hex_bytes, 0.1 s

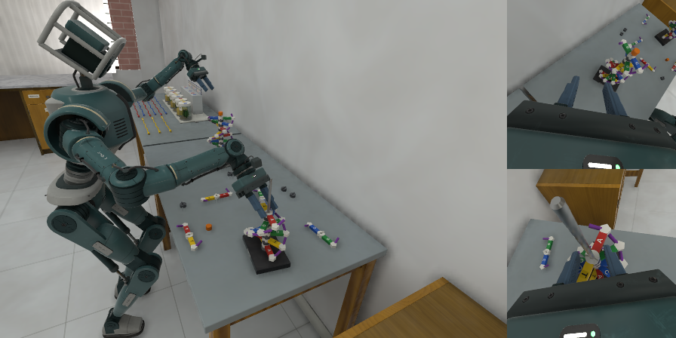R 63 479 659, 55 69 -47, -64 0 -76, 44. L -230 297 1494, 63 70 -34, -48 0 -88, 44. Base. Camera 1429, 2 46 89, 100 -4 0

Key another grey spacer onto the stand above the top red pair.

7F7801786800800800997800800800800800800989800800800
